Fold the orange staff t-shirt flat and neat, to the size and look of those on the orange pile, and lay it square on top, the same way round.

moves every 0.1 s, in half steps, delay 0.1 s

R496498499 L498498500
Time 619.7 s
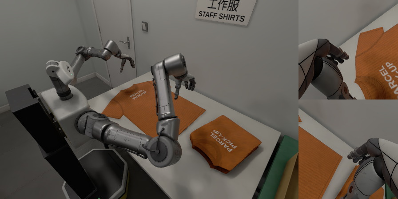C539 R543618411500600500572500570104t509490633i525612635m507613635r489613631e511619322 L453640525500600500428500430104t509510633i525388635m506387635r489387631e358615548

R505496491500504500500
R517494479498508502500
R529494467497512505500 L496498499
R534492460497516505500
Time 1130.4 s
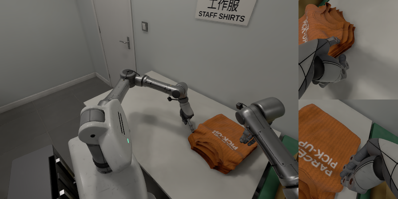C539 R611650355471594483580534549000t517543634i525554635m506554634r489555631e602621266 L554686420491598515446482582000t527414602i529345604m506457572r489460563e463621454

R471502519503500493500e498486513 L486486513
R469500522503500493500 L486482515
R466506524505500493500 L486484515
R464506526505500493500 L488482514
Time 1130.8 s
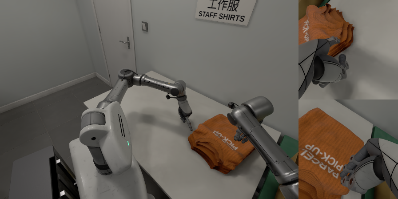C539 R605651360475596485582529550000t517543634i525554635m506554634r489555631e601619267 L551684423491598515446482582000t527414602i529345604m506457572r489460563e460621454

R469506522505500495500 L490486512
R481502509
hold
R499498496500500500500
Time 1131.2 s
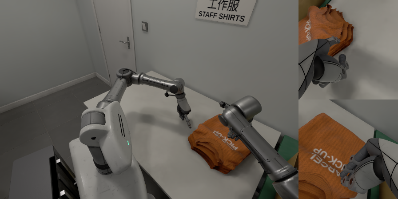C539 R600652364478597487583525550000t517543634i525554635m506554634r489555631e601620270 L550682425491598515446482582000t527414602i529345604m506457572r489460563e458619455

hold
R500498498
R498498498
R492500503502500498500 L502498500498498498500
R483502509 L509498503495498495500
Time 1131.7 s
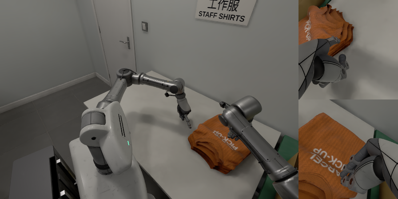C539 R600652364478597487583525550000t517543634i525554635m506554634r489555631e601620271 L550682425491598515446482582000t527414602i529345604m506457572r489460563e458619455

R476506516503500495500 L515498506493496493500
R473506521503500493500 L517500507490496491500
R470508523505500493500 L517500505488494490500
R466510524505500493500 L519500507488494488500
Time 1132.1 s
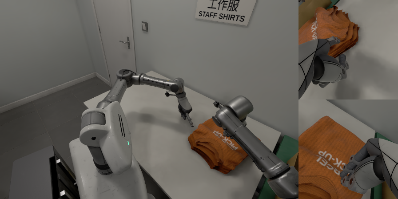C539 R596653368482598489583521551000t517543634i525554635m506554634r489555631e601621274 L553682426495600509443490581000t527414602i529345604m506457572r489460563e458621455

R466512524505500491500 L522498508488494488500
R466512526507500491500 L526500508486494488500
R464514526507500491500 L528500509485492486500
R464516526507500491500 L528502509485492486500
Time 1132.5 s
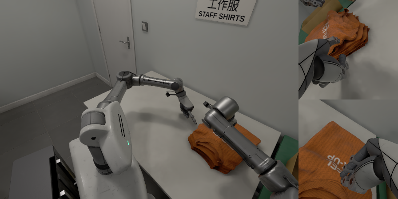C539 R589656374488599493585514552000t517543634i525554635m506554634r489555631e600623279 L559682428503600499439503579000t527414602i529345604m506457572r489460563e457625455

R466516526506500489500 L528498511485492484500
R468518526506500489500 L528500509483492485500
R470518523507500491500 L528500509483492485500
R471520523505500491500 L528502509483492485500
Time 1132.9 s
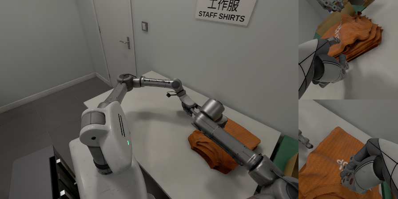C539 R583660380496600497585505552000t517543634i525554635m506554634r489555631e598625286 L565683430514598488436519574000t527414602i529345604m506457572r489460563e457630455

R473520521505500493500 L530500509483492485500e510528496
R475520519505500493500 L530500509483492485500
R479520518505500493500 L528500509485492486500
R480520516 L526502508485492486500
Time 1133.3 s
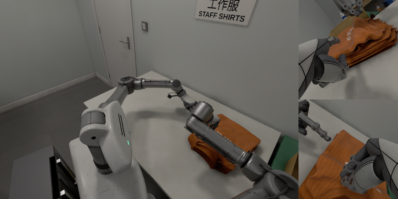C539 R578664385501600500585499552000t517543634i525554635m506554634r489555631e597628292 L572683432525594477434534567000t527414602i529345604m506457572r489460563e458635454

R482520515503500495500 L526500508485494486500
R484518513503500495500e493508517 L524502508488494488500
R486516511505500495500 L521500505488494490500
R487516508503500495500 L519500505488494490500
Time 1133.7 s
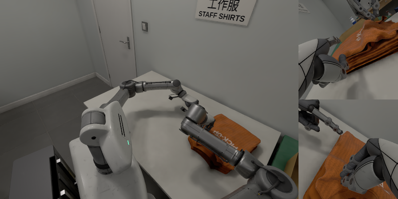C539 R574669388505600502585495552000t517543634i525554635m506554634r489555631e595631296 L577684434534589470435546560000t527414602i529345604m506457572r489460563e460642453

R491514506503500495500 L517500503490496491500
R493512505 L515500504492496491500
R494508503502498498500 L510498500495496495500
hold
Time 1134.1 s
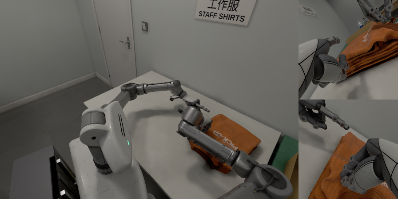C539 R573672390507600504585492552000t517543634i525554635m506554634r489555631e594633298 L581684435541584465436554555000t527414602i529345604m506457572r489460563e462647452

hold
hold
L498498498
R499500496
R501500496
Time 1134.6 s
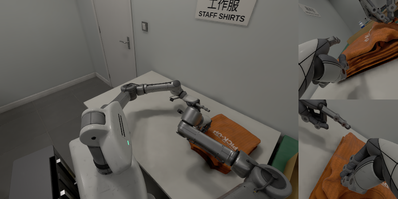C539 R573672390508600505585491552000t517543634i525554635m506554634r489555631e594633298 L581684436541584465436554554000t527414602i529345604m506457572r489460563e462648452

hold
hold
hold
R499504496
R499512496
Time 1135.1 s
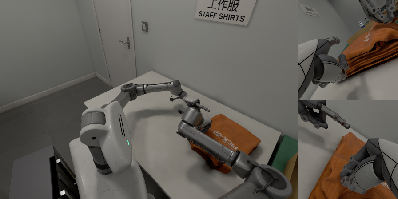C539 R573672390508600505585491552000t517543634i525554635m506554634r489555631e594633298 L581684436541584465436554554000t527414602i529345604m506457572r489460563e462648452

R500518498500502500500
R500518500
R502518500
R502516500i500497499m500497500r500498500
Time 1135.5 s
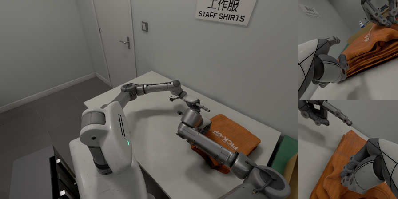C539 R573676390508600504585491552000t517543634i525554635m506554634r489555631e593636298 L581684436541584465436554554000t527414602i529345604m506457572r489460563e462648452

R502512500t501515494i497487495m500492498r500496500
R504510501t503529486i495480491m499488495
R506506501t505536480i493476488m499487493
R507504503t504535481m499489494
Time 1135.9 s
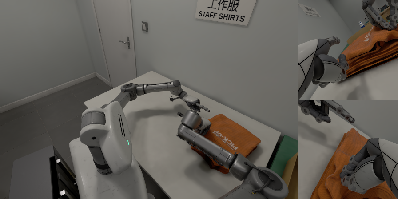C539 R574679391508600504585491552000t518544633i525552635m506550634r489552631e593638298 L581684436541584465436554554000t527414602i529345604m506457572r489460563e462648452

R509502503t504532482m500493496
R509502503t504531483
R509500503t504531482
R506500501t504531482
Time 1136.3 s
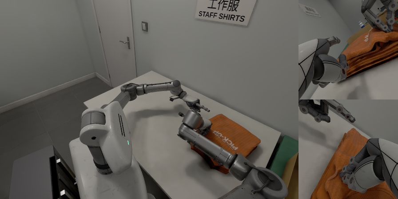C539 R576680392508600504585491552000t518548632i526553635m506544631r489551631e593638298 L581684436541584465436554554000t527414602i529345604m506457572r489460563e462648452

R504498499t504531482
Rt504531482
Rt504531482
Rt504531482
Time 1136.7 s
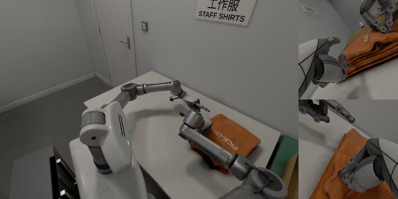C539 R577680392508600504585491552000t518548632i526553635m506544631r489551631e593638298 L581684436541584465436554554000t527414602i529345604m506457572r489460563e462648452

Rt504531482
Rt504531482
Rt504531482
Rt504531482
Rt504531482
Rt504531482
Rt504531482
Rt504531482
Rt504531482
Rt504531482
Rt504531482
Rt504531482
R500498500t504531482
R502498500t504531482
R504496501t504531482
R509496503t504531482
R509496503t504531482e502494498
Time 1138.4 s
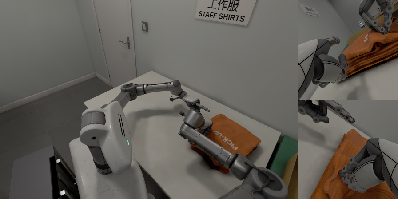C539 R577680393508600504585491552000t518548632i526553635m506544631r489551631e593638298 L581684436541584465436554554000t527414602i529345604m506457572r489460563e462648452

R509496503t504531482e502494498
R509496503t504531482e502496498
R509496503t504531482
R507496503502500500500t504531482
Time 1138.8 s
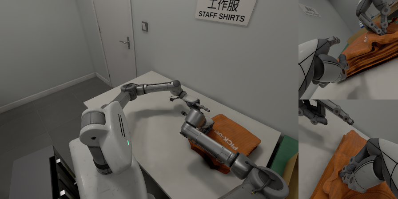C539 R579680394508600504585491552000t518548632i526553635m506544631r489551631e593637298 L581684436541584465436554554000t527414602i529345604m506457572r489460563e462648452

R505496503t504531482
Rt504531482
R502498498t504531482
Rt504531482
Rt504531482
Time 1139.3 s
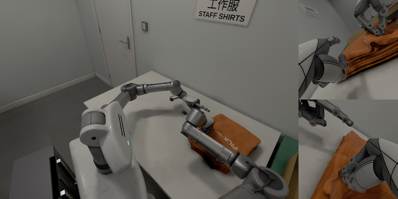C539 R580679395508600505585491552000t518548632i526553635m506544631r489551631e593637298 L581684436541584465436554554000t527414602i529345604m506457572r489460563e462648452

Rt504531482
Rt504531482
Rt504531482
Rt504531482
Rt504531482
Rt504531482
Rt504531482
Rt504531482
Rt504531482
Rt504531482
Rt504531482
Rt504531482
Rt504531482
Rt504531482
Rt504531482
Rt504531482
Rt504531482
Rt504531482
Rt504531482
Rt504531482
Rt504531482
Rt504531482
Rt504531482
Rt504531482
Rt504531482
Rt504531482
Rt504531482
Rt504531482
Rt504531482
Rt504531482
Rt504531482
Rt504531482
Rt504531482
Rt504531482
Rt504531482
Rt504531482
Rt504531482
Rt504531482
Rt504531482
Rt504531482
Rt504531482
Rt504531482
R502498500500500502500t504531482
R504498501498500502500t504531482
R504500501t504531482
R504500501498498502500t504531482
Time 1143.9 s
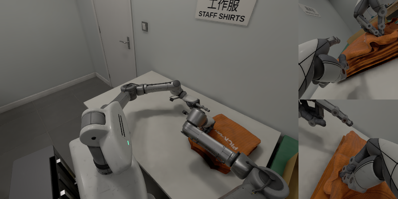C539 R581679395507600505585492552000t518548632i526553635m506544631r489551631e593637298 L581684436541584465436554554000t527414602i529345604m506457572r489460563e462648452

R506502501t504531482
R508504501498500502500t504531482
R506506501498500502500t504531482
R504506501498500502500t504531482
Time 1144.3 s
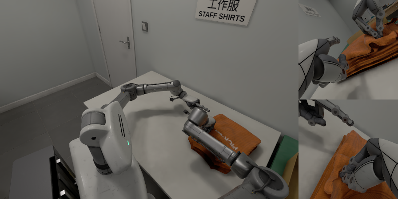C539 R582680396505600503585494552000t518548632i526553635m506544631r489551631e593637298 L581684436541584465436554554000t527414602i529345604m506457572r489460563e462648452

R502506500t504531482
R502508500t504531482
R502510500t504531482
R502510498t504531482
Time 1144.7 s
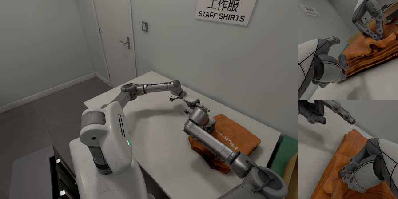C539 R583682396504600502585495552000t518548632i526553635m506544631r489551631e593637299 L581684436541584465436554554000t527414602i529345604m506457572r489460563e462648452

R500510498t504531482
R500508498t504531482
Rt504531482
Rt504531482
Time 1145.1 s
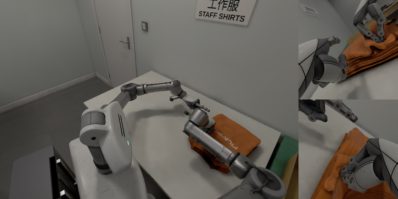C539 R583684397504600502585495552000t518548632i526553635m506544631r489550631e593639299 L581684436541584465436554554000t527414602i529345604m506457572r489460563e462648452

Rt504531482
Rt504531482
Rt504531482
Rt504531482
Rt504531482
Rt504531482
Rt504531482
Rt504531482
Rt504531482
Rt504531482
Rt504531482
Rt504531482
Rt504531482
Rt504531482
Rt504531482
Rt504531482
Rt504531482
Rt504531482
Rt504531482
Rt504531482
Rt504531482
Rt504531482
Rt504531482
Rt504531482
Rt504531482
Rt504531482
Rt504531482
Rt504531482
Rt504531482
Rt504531482
Rt504531482
Rt504531482
Rt504531482
Rt504531482
Rt504531482
Rt504531482
Rt504531482
Rt504531482
Rt504531482
Rt504531482
Rt504531482
Rt504531482
Rt504531482
Rt504531482
Rt504531482
R497500496t504531482
R495500495t504531482
R493500493t504531482
R493500493t504531482
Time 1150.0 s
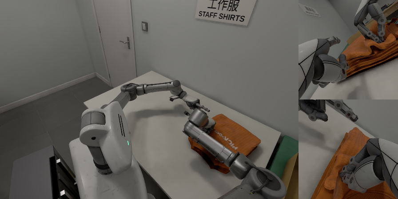C539 R583684396504600502585495552000t518548632i526553635m506544631r489550631e593639299 L581684436541584465436554554000t527414602i529345604m506457572r489460563e462648452

R493500493t504531482
R493500493t504531482
R493500493t504531482
R493498493t504531482
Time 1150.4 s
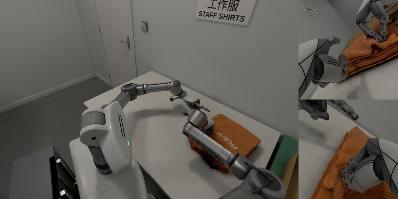C539 R581684395504600502585495552000t518548632i526553635m506544631r489551631e593639298 L581684436541584465436554554000t527414602i529345604m506457572r489460563e462648452

R491498493t504531482
R490498491t504531482
R490500491t504531482
R493498493t504531482
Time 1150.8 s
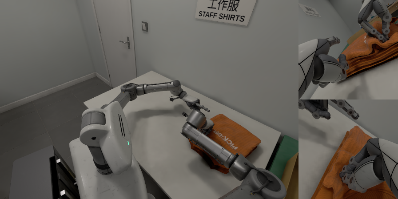C539 R580684394504600502585495552000t518548632i526553635m506544631r489551631e593640298 L581684436541584465436554554000t527414602i529345604m506457572r489460563e462648452

R493498495t504531482
R493498495t504531482
R495500493t504531482
R497498494t504531482e502496498
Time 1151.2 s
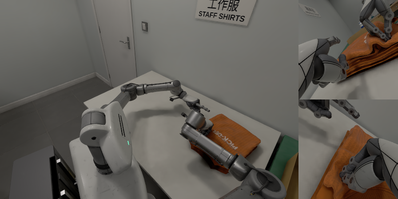C539 R578684394504600502585495552000t518548632i526553635m506544631r489551631e593640298 L581684436541584465436554554000t527414602i529345604m506457572r489460563e462648452

R497498496t504531482e502494498
Rt504531482
Rt504531482
Rt504531482
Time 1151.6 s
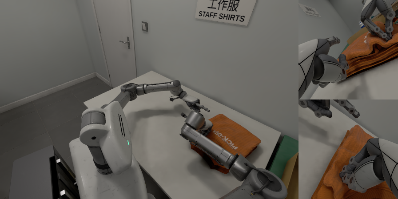C539 R578684393504600503585495552000t518548632i526553635m506544631r489551631e593639298 L581684436541584465436554554000t527414602i529345604m506457572r489460563e462648452

Rt504531482
Rt504531482
Rt504531482 Li500501501
Rt504531482 Lt498509510i499508509m500500504r500501502
Rt504531482 Lt491539530i498518518m500496530r500503519
Rt504531482 Lt486567533i497534525m500471555r499485553
Rt504531482 Lt486574522i497534521m501436557r498450565
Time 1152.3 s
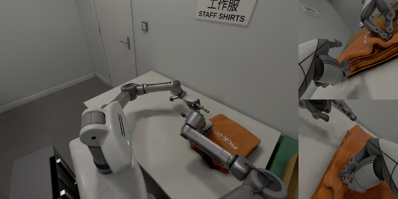C539 R578684393504600503585495552000t518548632i526553635m506544631r489551631e593639298 L581684436541584465436554554010t522433622i528356617m506458588r489463574e462648452

Rt504531482 Lt490561504m501441534r499431547
Rt504531482 Lt494535497i499509503r500441517
Rt504531482 Lt497518497m500483500r501470500
Rt504531482 Lm500490500r501487498
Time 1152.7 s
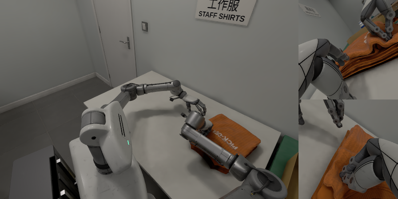C539 R578684393504600503585495552000t518548632i526553635m506544631r489551631e593639298 L581684436541584465436554554095t509505634i525391636m506396635r488395633e462648452

Rt504531482 Lt500498500i500497499m500503500r500500499
R500492498t504531482 L498494498502498502500t501493500i500500499m500511500r500505500
R500484498t504531482 L494490499502496502500t502490500i500504499r500510500
R499478496t504531482 L492486499503494504500t502490500i500507499m500509500r500511500
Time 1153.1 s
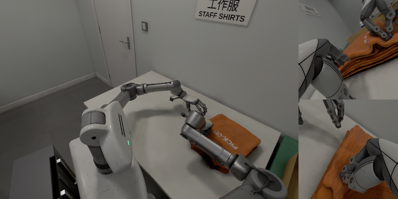C539 R578683393504600502585495552000t518548632i526553635m506544631r489551631e593639298 L581683436541585466435553554091t510503634i524394637m506398635r489393632e461647452

R499478496t504531482 L489486498505494505500t502489500m500509500r500511500
R499478496t504531482 L489484498505492505500t502489500i501505499m500511500r500511500
R500476498t504531482 L491484495505492505500t502489500i500507500m500511500r500511500e493466507
R500474498t504531482 L491482495505492507500t502489500i500509500m500511500r500511500e489464506
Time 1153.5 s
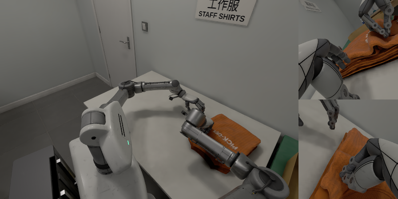C539 R578679393504600502585495552000t518548632i526553635m506544631r489551631e593637298 L579681436540587470431550552069t512490634i525401635m506409636r489407632e458643453

R500472498t501513494i496488494m500504501r500502500 L489480496505492507500t502489500i500511500m500511500r500511500e493466505
R499472496t502511496i497492496m500506502r500504500 L489480494505490507500t501491501i500511500m500505500r500505500
R499474496t502509496i497493496m500506502 L488478492505490507500t500498500i500511500m500504500r500505500
R499474496500500502500t502511494i497490495m500503501 L490478488508490509500t500498500i500505500r500504500
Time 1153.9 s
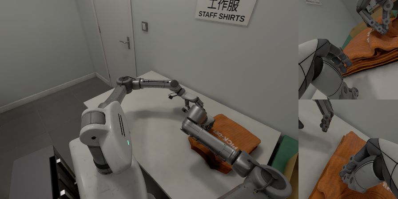C539 R578674393504600503585495552000t518549632i526555636m506547632r489554631e594634298 L577678436537590475425544549044t514478634i525415636m506420636r489418632e455635455

R503474491t501502498i498494498m500505502 L490476488508488509500t500498500i500505500
R509472480499500504500t499493501i499498500m500507503 L489474486506486509500t500497500m500501500
R515472467497500505500i499499500 L489472484506482511500t501485497i499509498m500505498
R522472454497500505500 L490470479507480515500t500499500i500502500m500501500
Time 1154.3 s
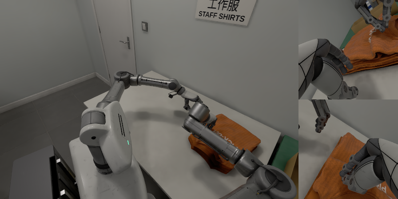C539 R579669391502600502585497552000t518547631i526556636m506549632r489555631e595631297 L575673434533593482418537543038t514476634i525421636m506422635r489422632e452625456

R526474441497500507500e520478448 L491466473505478515500
R531474432495500507500t501505498i499496498m500499500e519480436 L491462469505476517500t499507501e504474497
R532474428495500507500t504520491i497488494m500494497e518484430 L490462467505474517500m500499500e509452492
R532476428495500507500t507532483i495481490m499490495 L492464465505472517500
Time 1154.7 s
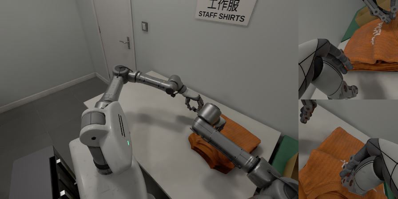C539 R585664379498600499585502552000t518544632i526554635m506553635r489555631e598627286 L573667429523597491408525531036t514475634i525423636m506423635r489422632e452615455

R533480429497500507500t505525488i495485493m500493496 L494462463505472515500
R530482438497500505500t503513494i497489496m500497499 L495468458503474518500
R523488447495500505500t501503498i499492497m501503502 L495474460503474518500
R519490456495500505500t499494501i500497499m501505503 L495480460505474515500
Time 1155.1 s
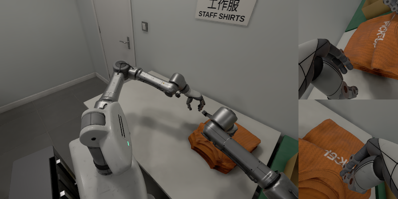C539 R591660366494600497585507552000t519550630i527556636m505548632r489555631e601625271 L571660422512599497402513513037t514476634i525423636m506423635r489422632e454606453

R516492463497502505500t498491502i499500501m501505503 L496486462504474513500
R515492467497500505500m501505502 L496490462500476514500
R513494469497500505500 L498492462498476513500
R513494469497500505500i499499500 L500496462498476513500
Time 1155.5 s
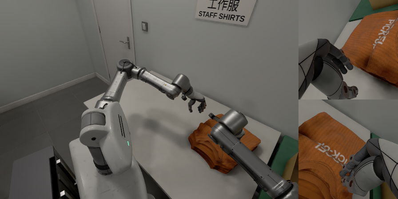C539 R594659358490599494585511552000t518543631i527556636m506552634r489555631e602624264 L570658415502600499400502495037t514476634i525423636m506423635r489422632e461603452

R511494472t501506498i498496498m500499499 L501496461498478511500
R510494474498500502500t504521492i496487494m499494497 L501496461498478511500
R508494476499500504500t507533483i495480489m499490494 L501496461498478511500
R508496478497500505500t506528485i495483491m499491495 L503496461498480511500
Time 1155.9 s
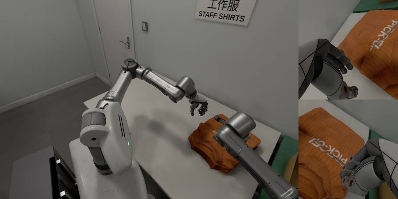C539 R597658353488599493584514552000t518546631i526553635m506552634r489555631e602623258 L570658408495600498403495478037t514476634i525423636m506423635r489422632e469601449

R509496480t504518491i497487494m500496498 L504496463498480511500
R505498483498500502500t502508496i499490496m500500501 L504496465497480509500e543484480
R504496485498500502500t500499500i499496499m501503502 L504498465497482509500
R504496489498500502500t498491502i497502501m500505502 L504498467497484509500
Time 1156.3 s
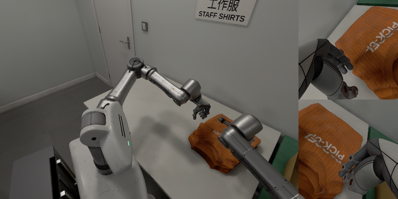C539 R599658349485599491584517551000t519550629i528554635m506549633r489555631e602623254 L571657400489599494407488464037t514476634i525423636m506423635r489422632e478598446

R505498491498500502500i499501501 L505500469499484508500
R503498491498500502500m500504502 L505498471499486506500
R501496492498500502500i500498499 L503498471499486506500
R499496494498500502500t502512496i497490496m500497499 L502498473499488504500
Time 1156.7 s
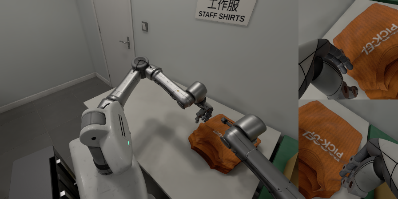C539 R600657347483598490584519551000t517542631i526556636m506553634r489555631e601622252 L572657394484598492413482455037t514476634i525423636m506423635r489422632e485596442

Rt506527488i495483492m500492496 L502498477499490504500
R498498498t507533483i495481490m499490494 L502498486498494502500
Rt505523488i496485492m499494496
Rt503513494i499488495m500498499
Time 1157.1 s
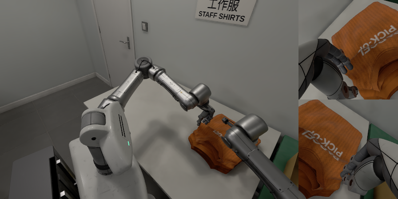C539 R600657347483598490584520551000t519549629i524556636m505548632r489555631e601622252 L573657390482598489416479450037t514476634i525423636m506423635r489422632e490595439

Rt501503498i501492497m501504502 L498498500500500500500
Rt499494501i501497499m501506503 L498498500
Rt498490502i499501501m501505503
Rm501505503
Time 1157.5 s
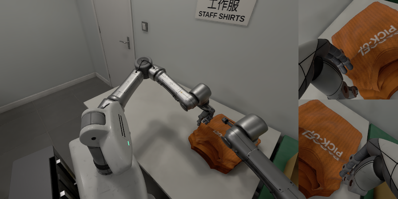C539 R600657347483598490584520551000t518547629i526556636m506549632r489555631e601622252 L573657390482598489416479449037t514476634i525423636m506423635r489422632e490595439

R496498501 L496498503
Rt501504499i499495498m500500499
Rt504521492i497486494m499494497
Rt507534483i495480489m499490494
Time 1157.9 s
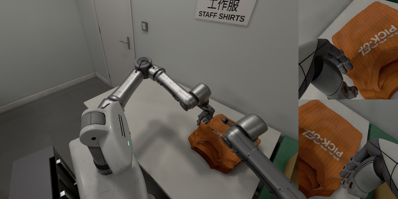C539 R599657347483598490584520551000t518543631i525554635m506553634r489555631e601622252 L573657390482598489416479450037t514476634i525423636m506423635r489422632e490595439

Rt506528486i495484491m499492495
R496502499t504520489i496487493m500497497r500502500 L498502498t500499500i500501500r500502500
R493508497t500501498i500499499m501509502r500508501 L495510497t500493499i500504499m500502500
R491514495502500498500t497481503i501515502m501517503r500515501 L495516497502500498500t500499500i500502500m500501500
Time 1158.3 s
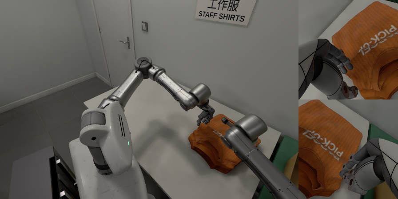C539 R599658347483598490584520551000t519552628i529554635m505548631r489556631e601622252 L573658390482598489416479449036t514476634i525423636m506423635r489423632e490595439

R491518495t495472505i497520503m501520504r500511500 L495520495t500495499i500503499m500502499
R489520496502500498500t496476504i500518502m500514502r500509499 L493522495501500496500t500502500i500499500m500501500
R487522494502500498500t498488502i499509500m500511502r500506500 L493524495501500496500i500499500
R487524494503500495500i499503499 L493526495503500495500t500503501m500500501
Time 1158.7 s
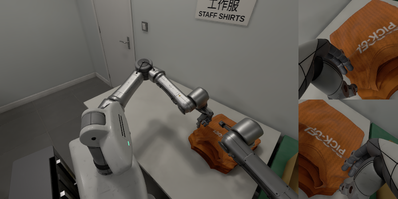C539 R598662346484598491584518551028t515527632i527574637m506568635r488570631e601624251 L572662389484598490416482449031t515472633i525425635m506425635r489424632e490598440

R489526494503500495500t500500501i499500499 L493528495503500495500e504514501
R489526494501500496500t500501501i499499499m500501500e499514496 L493530495503500495500
R489526496501500496500t500502501e499514496 L493528495503500495500e504514501
R489526496503500495500i499499500 L493528495503498495500e507524503
